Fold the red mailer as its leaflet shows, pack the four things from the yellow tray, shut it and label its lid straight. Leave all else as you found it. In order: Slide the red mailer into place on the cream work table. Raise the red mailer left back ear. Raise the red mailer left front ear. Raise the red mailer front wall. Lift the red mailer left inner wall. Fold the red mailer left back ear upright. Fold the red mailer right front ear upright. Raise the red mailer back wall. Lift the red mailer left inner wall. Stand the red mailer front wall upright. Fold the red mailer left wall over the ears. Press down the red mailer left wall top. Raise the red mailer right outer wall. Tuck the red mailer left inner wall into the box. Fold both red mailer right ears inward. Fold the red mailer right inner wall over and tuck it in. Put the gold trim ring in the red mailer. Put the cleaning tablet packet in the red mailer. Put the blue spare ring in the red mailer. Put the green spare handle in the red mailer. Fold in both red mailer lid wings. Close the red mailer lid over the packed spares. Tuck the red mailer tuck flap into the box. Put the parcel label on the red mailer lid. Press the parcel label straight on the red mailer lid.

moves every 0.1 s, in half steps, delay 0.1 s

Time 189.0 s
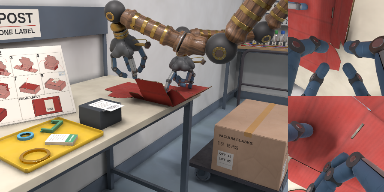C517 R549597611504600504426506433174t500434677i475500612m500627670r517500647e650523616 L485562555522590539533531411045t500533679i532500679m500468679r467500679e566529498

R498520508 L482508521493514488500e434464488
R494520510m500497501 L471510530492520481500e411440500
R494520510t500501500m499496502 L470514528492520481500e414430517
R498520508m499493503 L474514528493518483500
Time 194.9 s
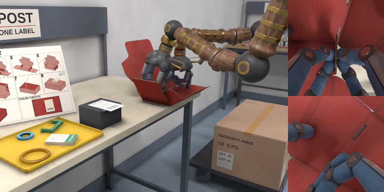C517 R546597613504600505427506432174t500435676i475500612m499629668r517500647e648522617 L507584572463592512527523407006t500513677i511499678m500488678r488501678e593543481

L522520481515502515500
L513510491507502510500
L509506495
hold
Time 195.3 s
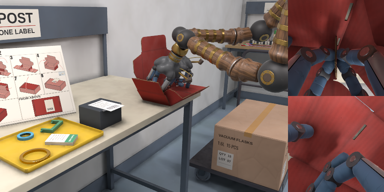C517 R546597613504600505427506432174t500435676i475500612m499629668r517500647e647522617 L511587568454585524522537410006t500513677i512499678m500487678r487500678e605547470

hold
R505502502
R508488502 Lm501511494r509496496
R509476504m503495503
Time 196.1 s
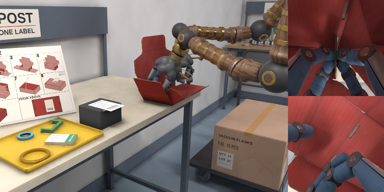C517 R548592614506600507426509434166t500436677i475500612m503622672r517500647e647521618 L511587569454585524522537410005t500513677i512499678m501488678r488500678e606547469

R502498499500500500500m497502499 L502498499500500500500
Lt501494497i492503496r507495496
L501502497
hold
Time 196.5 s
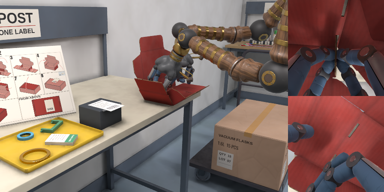C517 R548592614507600507425510434169t500436677i475500612m500625671r517500647e647521618 L512586569454585525522538410005t500512677i512499678m501487678r488500678e606547469

hold
R497498499
R495496498501500502500
Lt501494496m499512493
Lt501494496
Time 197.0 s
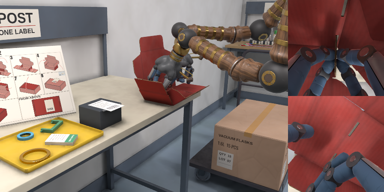C517 R547592614506600507425510434169t500436677i475500612m500625671r517500647e647521618 L512586569454585524522538410005t500512677i512499678m501487678r488500678e606547469

R502498499 Lt501494496
Lt501494497
Lt501494497
Lt501494497
R501500497 Lt501494497
R500500496 Lt501494497
Lt501494497
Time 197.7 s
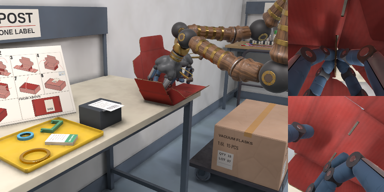C517 R547592614506600508425509434169t500436677i475500612m500625671r517500647e647521618 L512586569454585524522538410005t500512677i512499678m501487678r488500678e606547469

Lt501495496
Lt501495496
Lt501495497
Rt500482501m500511492 Lt501494497i493502496
Rt500478499 Lt501494497m499513493
Rt500476497m500511492 Lt501494497
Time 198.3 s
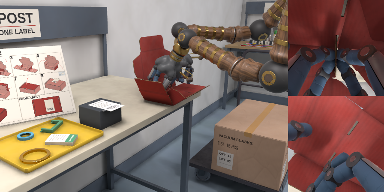C517 R547592614506600508425509434184t500426678i475500612m500630668r517500647e647521618 L512586569454585525522538410005t500512677i512499678m501487678r488500678e606547469

Rt500476495m500507495 Lt501495497
Rt500479495 Lt501495497
Rt500485497 Lt501495497
Rt500490498 Lt501495497
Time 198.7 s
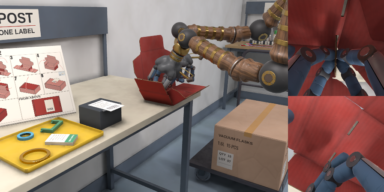C517 R547592614506600508425509434195t500397672i475500612m500639661r517500647e647521618 L512586569454585525522538410005t500512677i512499678m501488678r488500678e606547469

Rt500493499 Lt501495497
Rt500493499 Lt501495497
Rt500493500 Lt501495497m499513492
Rt500494499 Lt502495497
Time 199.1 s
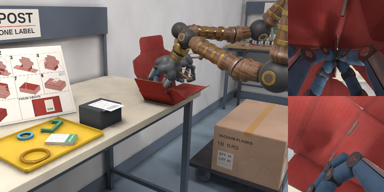C517 R547592614506600508425509434195t500387671i475500612m500639661r517500647e647521618 L512586569454585525522538410005t500512677i512499678m501488678r488500678e606547469

Rt500493499 Lt502495497
Rt500492498 Lt502495497
R520492512496506502500t500493498 Lt502495497
R554480537489516506500t500492497 Lt502495497
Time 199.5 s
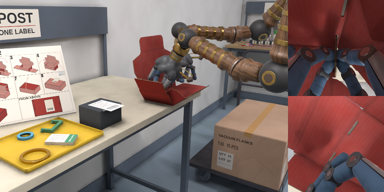C517 R547591614506600507425509434195t500377669i475500612m500639661r517500647e647521618 L512586569454585525522538410005t500513677i512499678m501488678r488500678e606547469

R576472552485524506500t500492497 Lt502495497
R581472552482528505500t500493497 Lt502495497
R571476543483530502500t500493497 Lt502495497
R561478533485532497500t500493496 Lt502495497
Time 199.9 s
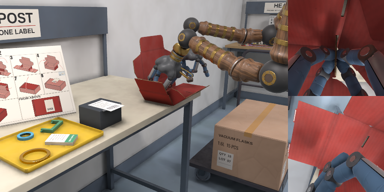C517 R563586624501600495414498449195t500368665i475500612m500639661r517500647e663527617 L512586569454585525522538410005t500513677i512499678m501488678r488500678e606547469

R553478526485532494500t500493496e527506499 Lt502495497
R548480522485532492500t500493496e523504501 Lt502495497
R549480523485532494500t500494496e521504497 Lt502495497i494502497
R551480522485532494500t500493495e529498507 Lt502495497
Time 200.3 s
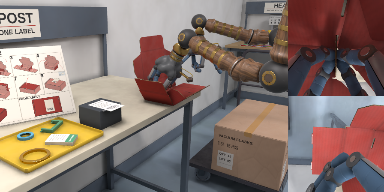C517 R574581630501599484404496472195t500358660i475500612m500639661r517500647e672530615 L512586569454585525522538410005t500513677i512499678m501488678r488500678e606547469

R545482521484532495500e530490522 Lt502495497m498514492
R534484516482530496500e528486526 Lt502495497
R519486510479528500500e522486524 Lt502495497
R507490505478528501500e516488521 Lt502495497
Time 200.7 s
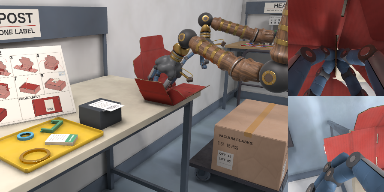C517 R582578634498596472400496496195t500353656i475500612m500639661r517500647e679530617 L512586569454585524522538410005t500513677i512499678m501488678r488500678e606547469

R497492499477528503500e512490518 Lt502495497
R489494497478528505500e513490516 Lt502495497
R485496492478526505500e507496505 Lt502495497
R482498492477526508500e501506490 Lt502495498
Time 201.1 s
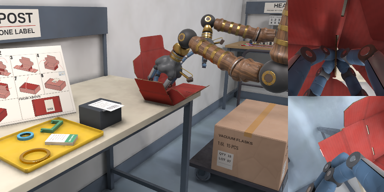C517 R581576634488590457402495518195t500353656i475500612m500639661r517500647e683528620 L512586569454585524522538410005t500513677i512499678m501488678r488500678e606547470

R478502489477526508500 Lt502495498
R474506485478526510500 Lt502495497
R467514477476526511500 Lt502495497
R460522472477526512500 Lt502495497
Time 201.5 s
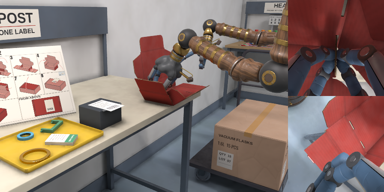C517 R575577631473580446408494538195t500353656i475500612m500639661r517500647e683530616 L512586569454585524522538410005t500513677i512499678m501488678r488500678e606547469

R450528466478524514500 Lt502495497
R445534457478522514500 Lt502495497
R446536452480516513500 Lt502495497
R454532450484506513500 Lt502495497
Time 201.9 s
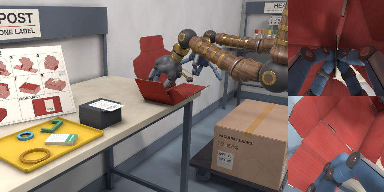C517 R563584623456566439416494554195t500353656i475500612m500639661r517500647e680535607 L512586569454585524522538410005t500513677i512499678m501488678r488500678e606547470

R462526450489500513500 Lt502495497m498514491
R467520452490500510500 Lt502495497
R472514452493500508500 Lt502495497
R473510451495500507500 Lt502495498
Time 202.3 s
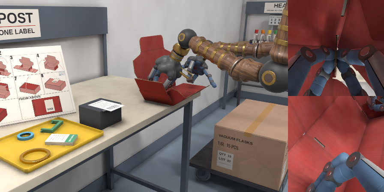C517 R555589613451556434417493556195t500353656i475500612m500639661r517500647e676537603 L512586569454585524522538410005t500513677i512499678m501488677r488500678e606547470

R479506461497500506500 Lt502495498
R491502480 Lt502495497
Lt502495497
Lt502495497
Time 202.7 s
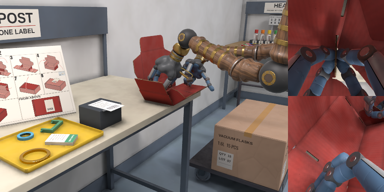C517 R551590607449553433417491556195t500353656i475500612m500639661r517500647e675539599 L512586569454585524522538410005t500513677i512499678m501488677r488500678e606547470

Lt502495497
Rt500521516m500489508 Lt502495497
Rt500528519m500486509 Lt502495497
Rt500529518m500485509 Lt502495497
Rt500531515m499485508 Lt502495497
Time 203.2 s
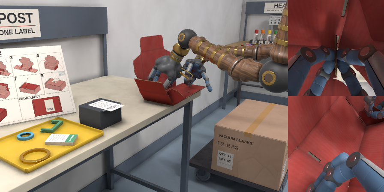C517 R551590607449553432417491555195t500365666i475500612m501632666r517500647e675539599 L512586569454585524522537410005t500513677i512499678m500488677r488500678e605547470

Rt500532513m498485508 Lt502495497i492502496m499514492
Rt500533511m497485507 Lt502495497i491502495
R498504496499502503500t500527507m496484507 Lt502495497
R500502496t500512500m495484506 Lt502495497r507494496
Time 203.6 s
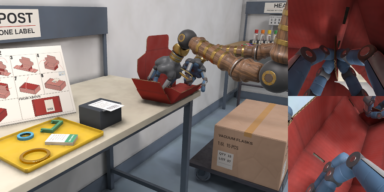C517 R551590607450554432417492555195t500399682i475500612m501621672r517500647e674538600 L511587569454585524522538410004t500513677i513499679m501488677r488501678e606547469

Rt500497495m494487506 Lt502495497i492502495
Lt502495497
Lt501496498i493501497m499511494r506495497
Lt501498499i494501497m499509495r504495498
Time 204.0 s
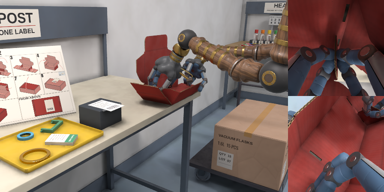C517 R551590607448553433418491556186t500405679i475500612m496611677r517500647e675539599 L512587569454585524522537410004t500513677i513499678m501489677r488501678e606547469

Rt500497501m498493503 Lt501498499i493501497
Rt500496501m497492503 Lt501499499i497501498m499505497r502498498
Rm497490503 Lt500499500i500500499m500501500r501500500
Rt500495500m496490503 Lt500501500i501500500m500499500r499500500
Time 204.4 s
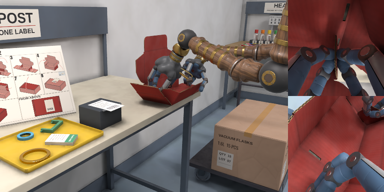C517 R551590607448553433418491556189t500401679i475500612m495610678r517500647e675539599 L512587569454585524522537410005t500513677i513499679m501488678r487501678e606547469

Rt500495500m496489504 Lt500501500i502500500m500498500r498499500
Lt500502499m499498499
Lt500503500i502500500m500497500r497499500
Lt500508500i507500500m499492500r491499500
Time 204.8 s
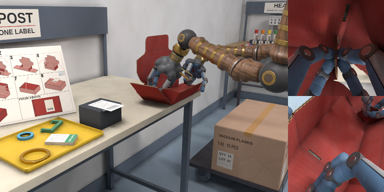C517 R551590607448553433418491556193t500394679i475500612m493607679r517500647e675539599 L512587569454585524522537410009t500515678i515499679m501486678r486501678e606547470

Lt500509501m499492501r490498501
Lt500509501i506501500r490498501
Lt500506501r495499501
Lt500501501r500500501
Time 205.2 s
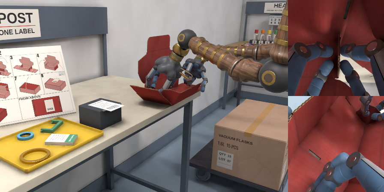C517 R551590607449553433418491556191t500394679i475500612m493604680r517500647e675539599 L511587569454585524522537410026t500524678i521499679m500479678r476500679e605547470

Lt500498499i497500498m500503499r505500498
L501486497t500493498i492500496m500507497r509500496
L500462500i491500497
L500440500t500498499i497500499m500502499r503500498
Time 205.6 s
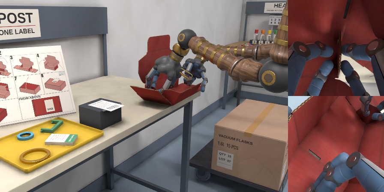C517 R551590607449553433418491556191t500394679i475500612m493604680r517500647e675539599 L512586568454585524522537410024t500524678i520500677m500481677r478500678e605547470

L502426499i499500500r501500500
R500496496499500498500 L506418490t500502502i508500503m500493503r496500503
R501490497497500495500 L513410474m500494503
R499484498494498494500 L509418459501502493500r497500502
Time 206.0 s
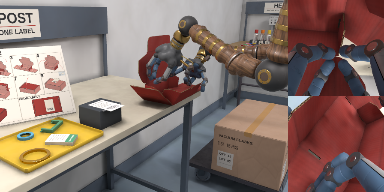C517 R551589607449553433418492556190t500394679i475500612m492604680r517500647e675539599 L512571568454585525522538410021t500522677i517500676m500482677r481500677e603547472

R499482498494498494500t500511499 L496436447504506482500
R497484499495500496500t500508499 L484458445504510473500
R498488501497500495500t500508498 L474478448505512468500
R497492504498500496500t500507499 L469492451506512465500
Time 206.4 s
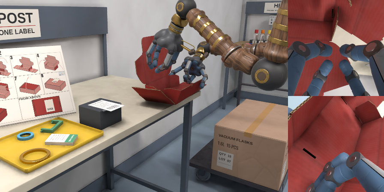C517 R550586607451553430417498556181t500400678i475500612m490601681r517500647e673537602 L512556559465589528522537410026t500523679i522500678m500478679r478500679e599546473

R495494503t500505501 L468496454504514466500
R494496501t500504504 L474494460504512470500
R496498500 L481494469504508477500
R497498499 L487496475504506482500
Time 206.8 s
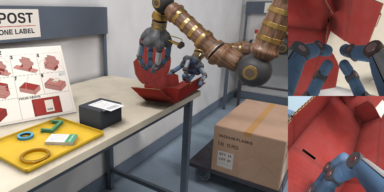C517 R549586608452553430417500556178t500403678i475500612m490601681r517500647e672536604 L507555550490594534522535409026t500523679i523500679m500478679r478500679e588543476

R498498496 L489496479503506485500e459490491
R496498497 L488496482502506487500e453488476
L487494484503504489500e452488469
L489494488503504489500e454488466
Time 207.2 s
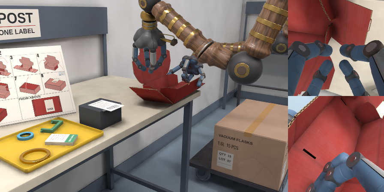C517 R548586608452553430417499556177t500404680i475500612m490601681r517500647e671536605 L504555545502593536522535409026t500523679i523500679m500478679r478500679e580541474

R500498500 L493498483501504490500e456488460
L495502482501504490500e463488461
L496502484501504490500e469488472
R500498500 L494500485501504490500e472488481
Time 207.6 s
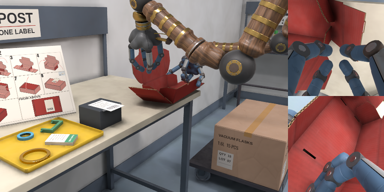C517 R548585608452553430417499556177t500404680i475500612m490601681r517500647e671536605 L502554542510592537522534409026t500523679i523500679m500478679r478500679e571539466

L492498486501504490500e473488483
L485504476508504485500e468486479
L478516464513508474500e461482471
L474530460520506473500e467484465
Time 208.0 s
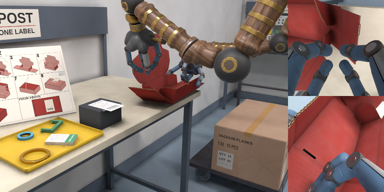C517 R547586609452553430417499556177t500404680i475500612m490601681r517500647e671535605 L500555539520590539522534409026t500523679i523500679m500478679r478500679e566537461

L477546462525502475500e486492469
L481556465529502478500
L481556469529500482500
L489538479519498489500
